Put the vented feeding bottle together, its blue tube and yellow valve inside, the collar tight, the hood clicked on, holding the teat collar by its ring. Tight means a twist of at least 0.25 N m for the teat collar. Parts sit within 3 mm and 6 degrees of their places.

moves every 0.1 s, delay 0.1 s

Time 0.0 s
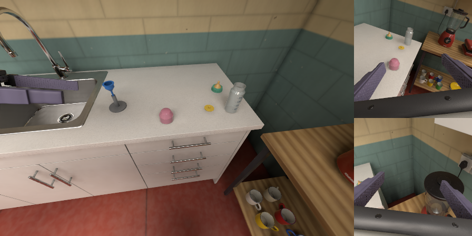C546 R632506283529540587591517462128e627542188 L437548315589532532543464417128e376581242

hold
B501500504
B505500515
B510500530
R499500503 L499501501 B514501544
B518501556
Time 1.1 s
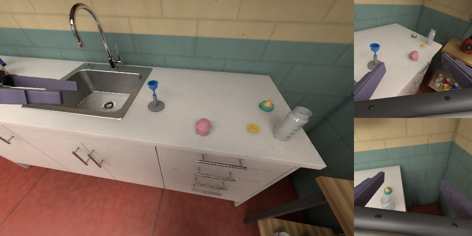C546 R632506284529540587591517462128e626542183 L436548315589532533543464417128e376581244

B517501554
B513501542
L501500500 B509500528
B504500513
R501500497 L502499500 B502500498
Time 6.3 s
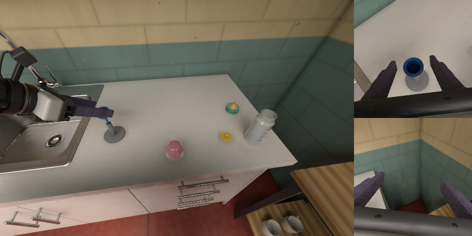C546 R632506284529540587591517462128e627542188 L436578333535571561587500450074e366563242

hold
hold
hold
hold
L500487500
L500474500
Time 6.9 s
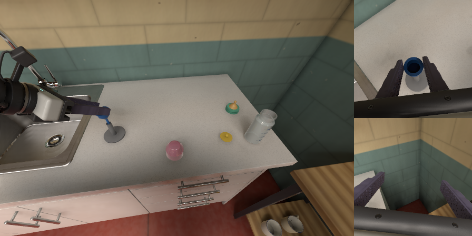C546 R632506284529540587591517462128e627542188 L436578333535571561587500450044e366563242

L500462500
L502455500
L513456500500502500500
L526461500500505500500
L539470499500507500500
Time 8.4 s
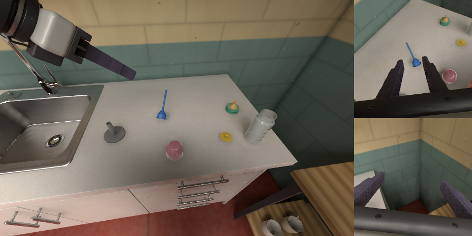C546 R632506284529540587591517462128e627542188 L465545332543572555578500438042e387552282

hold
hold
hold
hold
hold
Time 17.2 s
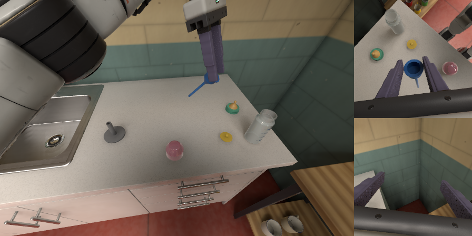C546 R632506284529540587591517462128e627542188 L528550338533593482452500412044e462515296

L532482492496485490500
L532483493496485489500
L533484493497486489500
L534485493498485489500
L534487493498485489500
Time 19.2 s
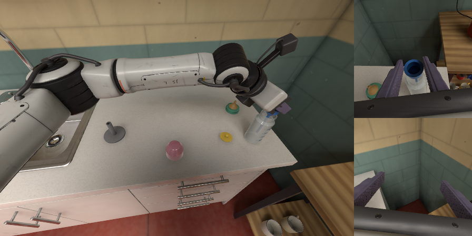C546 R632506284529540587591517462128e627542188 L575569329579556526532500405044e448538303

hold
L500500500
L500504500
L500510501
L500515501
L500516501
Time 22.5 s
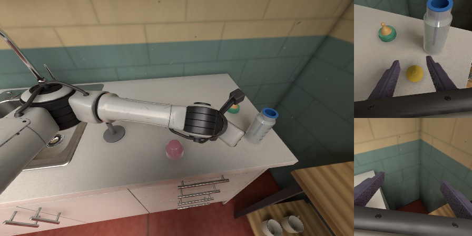C546 R632504284529540587591517462128e627541188 L548597329557567548565500424060e435549303

hold
L500509500
L500519500
L500520501
L500516501
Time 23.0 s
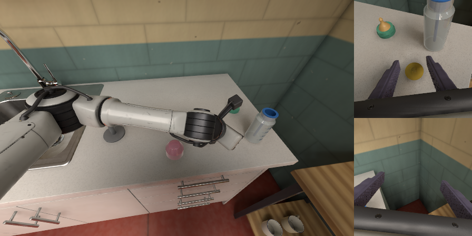C546 R632504284529540587591517462128e627541188 L548603329556567548565500424060e435552303

L500509500
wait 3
L500500500500500500460
L500500500500500500460
L500500500500500500460
hold
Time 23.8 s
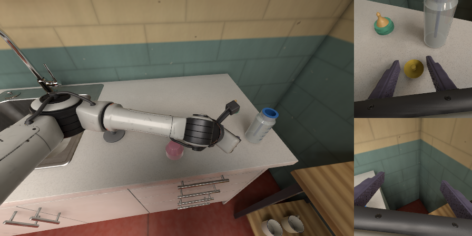C546 R632504284529540587591517462128e627541188 L548606329557567548565500424060e435555302

L500500500500500500460
L500500500500500500476
hold
hold
hold
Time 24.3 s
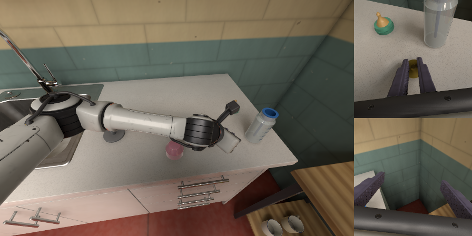C546 R632504284529540587591517462128e627541188 L548606329557567548565500424011e435555302

hold
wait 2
L500490499500501500500
L499478498500502500500
L498467495500504500500e493477503
L498459492500507500500e490470503
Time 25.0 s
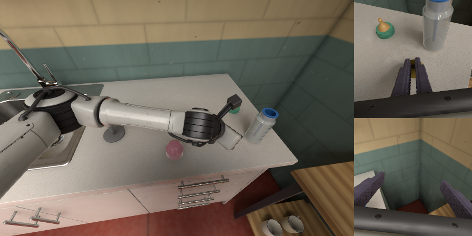C546 R632505284529540587591517462128e627541188 L548600329558567547563500423010e435552303

L501454490500509500500e492468502
Re500500499 L505452491500509500500e496470501
L513453493500508500500e506471500
L522457496500509500500
L534466501500509500500
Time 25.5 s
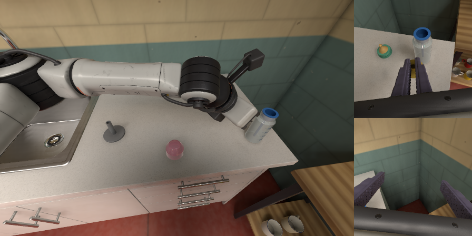C546 R632504284529540587591517462128e627541188 L552574324564567538550500413010e433535303

L542477506500509499500
L545489510500508499500
L542499512500507499500
L528509509501505499500
L512516505
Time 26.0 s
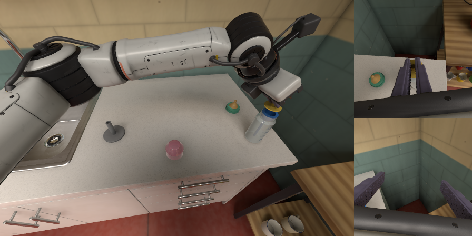C546 R632505283529540587591517462128e627541188 L573566328569567526536500407010e451531302

L503512502
L500505501500500500500
hold
hold
L500503500
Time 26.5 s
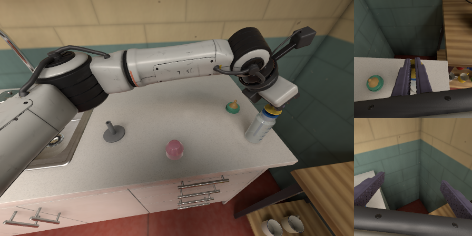C546 R632504284529540587591517462128e627541188 L575570329570566526535500406010e454534302

L500507500
L500508500
L500507500
L500505500
hold
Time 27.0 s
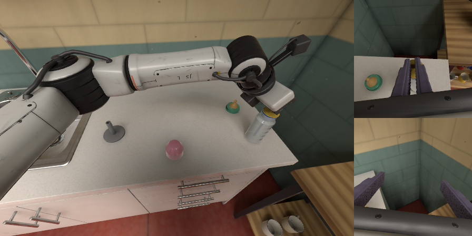C546 R632504284529540587591517462128e627541188 L575573329570566526535500406010e454536302

hold
L500500500500500500536
hold
hold
hold
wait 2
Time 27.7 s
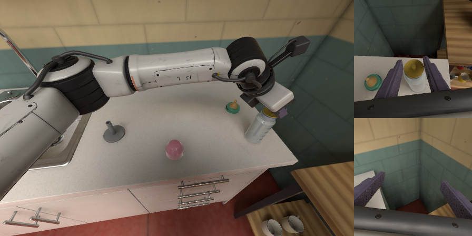C546 R632504284529540587591517462128e627541188 L575573329570566526535500406046e454536302

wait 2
R492508510497494501464 L497492500500501499540
R483517519494488501500 L494487499501502498540
R479521524492486501500 L485503498502504494540
R478523526491485501500 L477525497503507490540
R477523527491484501500 L475537496503508488540
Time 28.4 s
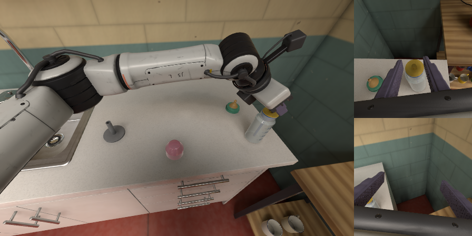C546 R626511290516547587595515475124e629541192 L572572329574563525532501405046e448538303

R477523526491484500500 L479539495502508488539
R478523524491484500500 L486533495502507491500
R479523524491484499500 L492525498501505493500
R479524524491484498500 L497514499500503496500
R479524524491484498500
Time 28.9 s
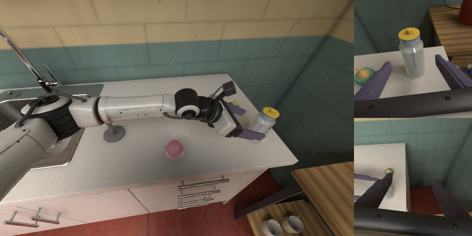C546 R613524305490562578599513503092e634537204 L562590326587546517519500402100e430558301

R479523523492484498500
R480523523492484497500 L500500500
R480523523492484496500
R480523524492485496500
R481523523493485496500
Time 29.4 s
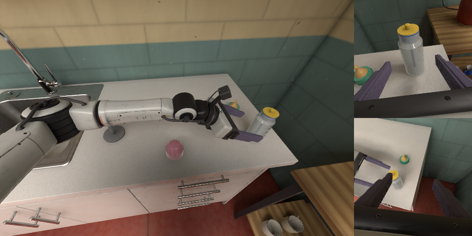C546 R601537318471575560594510532092e637536223 L562591326588545516518500402100e429558301

R481524523493484495500
R481524523493484494500
R481523523493485494500e491502541
R482523522494485494500
R483522522495484493500
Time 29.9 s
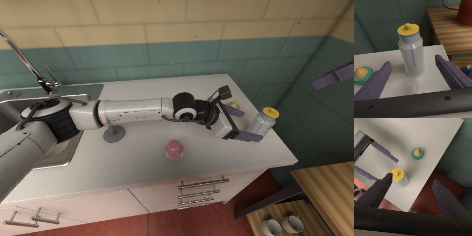C546 R590551330464585538581508558092e634537248 L562591326588545516518500402100e429558301

R483524523495484493500
R483523523495485493500
R484523523495485492500
R484523523496484492500
R484524523497484492500
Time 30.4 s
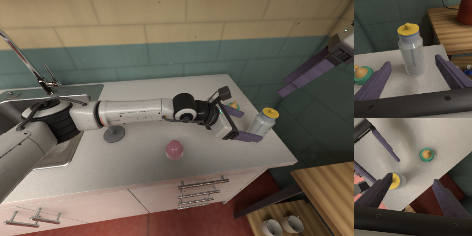C546 R581564343468593517561506579092e624539270 L562592326588545516518500402100e429559301

R485524523498485491500
R485524523498485491500
R485524523498484491500
R486524523499484491500
R486525524500485491500
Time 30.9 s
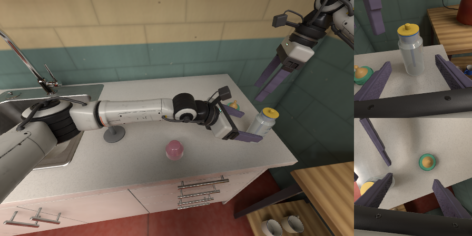C546 R572577356480598503534504594092e607539287 L562592326588545516518500402100e429559301

R487526523501485491500
R488526522501485491500
R490526518501486491500
R493523514501488493500
R497513507501494496500
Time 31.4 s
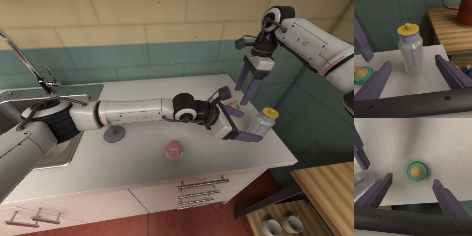C546 R565592367497600499505501600092e590539298 L562592326588545516518500402100e429559301

L500500500
R501500500501500500500
hold
R500502501 L502501501
R500510501 L512506502
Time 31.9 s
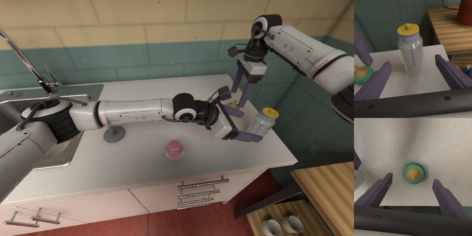C546 R564595369500600500499500600092e587540299 L562592326588545516518500402100e429559301

R500519500 L524512503e524504501
R501526500 L531516505e531505500
R501528500 L532517506e534506498
R500523501 L528515505e531505497
R500517500 L522511503
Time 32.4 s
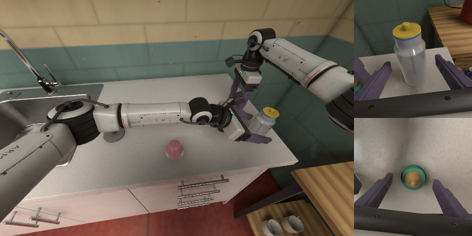C546 R564605369500600500499500600092e588545298 L575598329588545516518500402100e442560301

R500509500 L512506502
hold
hold
hold
R500500500500500500460 L500501500500500500460
